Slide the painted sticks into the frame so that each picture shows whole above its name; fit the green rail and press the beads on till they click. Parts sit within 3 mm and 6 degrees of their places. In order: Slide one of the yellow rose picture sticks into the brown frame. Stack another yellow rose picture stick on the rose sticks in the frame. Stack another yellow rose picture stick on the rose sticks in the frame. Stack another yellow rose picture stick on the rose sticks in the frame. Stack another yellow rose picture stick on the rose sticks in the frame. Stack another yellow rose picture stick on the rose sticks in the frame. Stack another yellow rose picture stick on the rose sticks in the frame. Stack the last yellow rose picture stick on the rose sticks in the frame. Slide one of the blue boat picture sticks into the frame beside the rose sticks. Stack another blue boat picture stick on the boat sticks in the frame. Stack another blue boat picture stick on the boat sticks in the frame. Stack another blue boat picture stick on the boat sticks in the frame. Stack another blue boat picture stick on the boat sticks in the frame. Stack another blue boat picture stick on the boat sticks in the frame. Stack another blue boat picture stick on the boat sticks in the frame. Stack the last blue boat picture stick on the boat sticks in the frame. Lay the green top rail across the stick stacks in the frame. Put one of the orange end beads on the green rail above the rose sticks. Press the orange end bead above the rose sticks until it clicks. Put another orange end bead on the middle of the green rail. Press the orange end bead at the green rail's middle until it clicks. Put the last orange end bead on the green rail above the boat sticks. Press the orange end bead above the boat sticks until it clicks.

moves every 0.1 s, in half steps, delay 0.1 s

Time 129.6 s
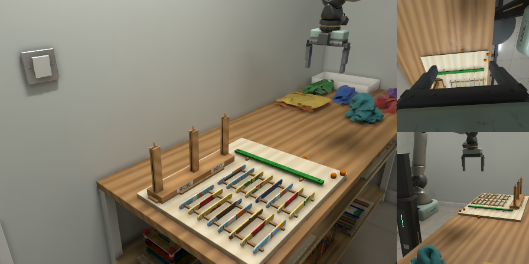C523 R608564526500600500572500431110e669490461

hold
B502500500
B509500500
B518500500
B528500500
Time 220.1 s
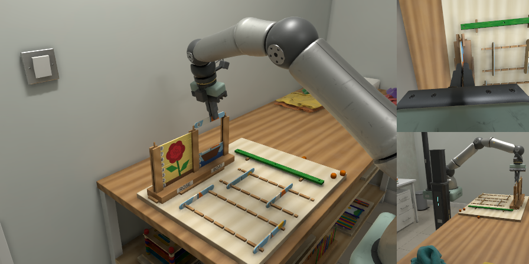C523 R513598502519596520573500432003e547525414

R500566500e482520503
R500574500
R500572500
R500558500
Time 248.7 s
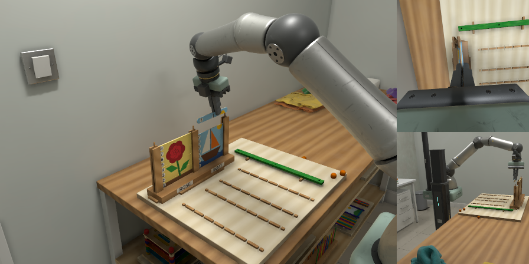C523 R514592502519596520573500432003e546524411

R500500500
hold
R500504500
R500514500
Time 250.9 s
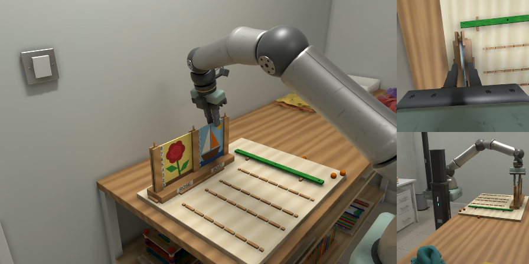C523 R513602503519596520572500430032e543528412

R521462481500532506500
R528486474498534507500
R533516470498536507500
R539530474500536506500
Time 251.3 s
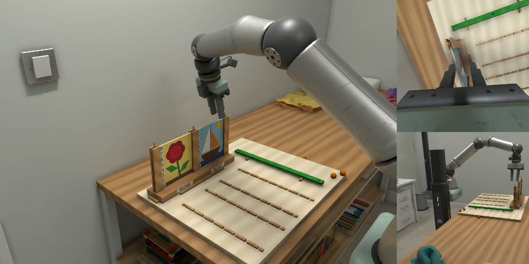C523 R517595499518597515554503416032e545523409

R541536484500536506500
R541536495498536507500
R543538500498536507500
R543538505500534506500
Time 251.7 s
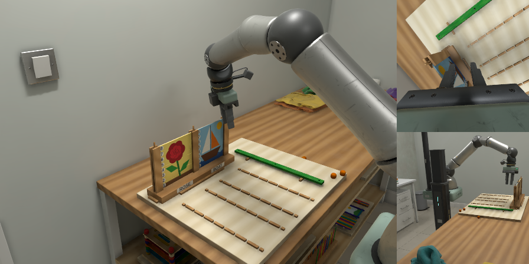C523 R524601495517598511532505405032e547520407

R542536507500534506500
R542536509498534507500e499510515
R542536509498536507500
R540536508500536506500
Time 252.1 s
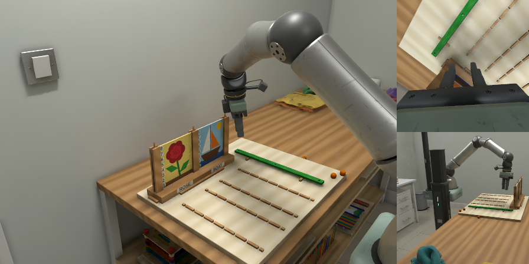C523 R534609496514599506505506400032e547522410

R542536509500534506500
R542536509500534506500
R540536510500536506500
R542536509500536506500
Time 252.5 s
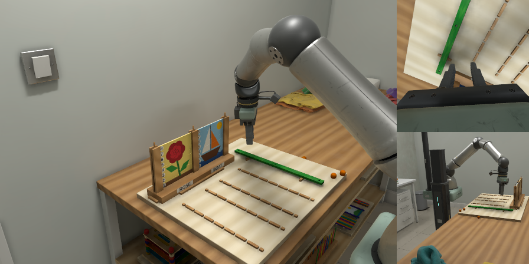C523 R544619499509600503474505404032e548524415

R542536509499534509500
R542536509499534509500
R539536511500534506500
R535536508500534506500
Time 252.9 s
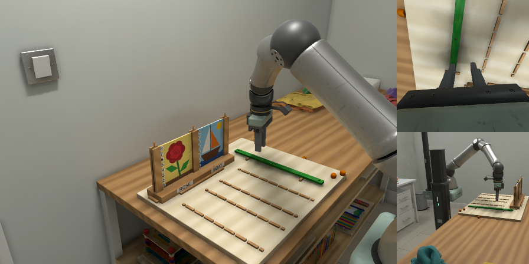C523 R554627501504600500449502414032e551526420

R533532507500530506500
R521518505499518503500
hold
hold
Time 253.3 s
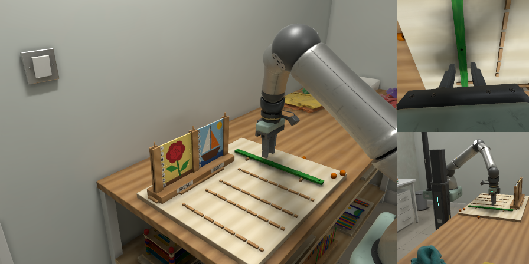C523 R560633502500600500432500427032e552529425

hold
R500526500
R502550499e491524514
R502544499e492522512
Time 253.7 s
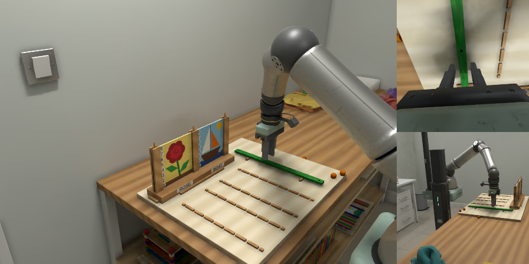C523 R560635502500600500432500427032e552530426

R500522500e496512506
R500508500e498504501
hold
R500500500
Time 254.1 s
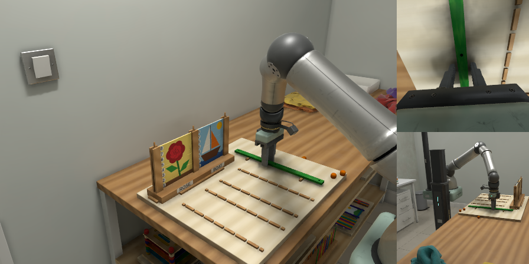C523 R560642502500600499432500427032e551533427

R501500502501500502468
hold
hold
R499500498
hold
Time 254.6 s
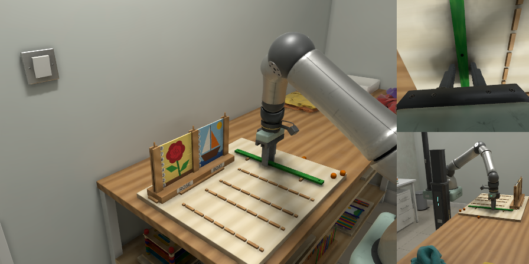C523 R561642502499600500432500427032e551533428

hold
hold
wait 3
R500474500
R502444499500498500500
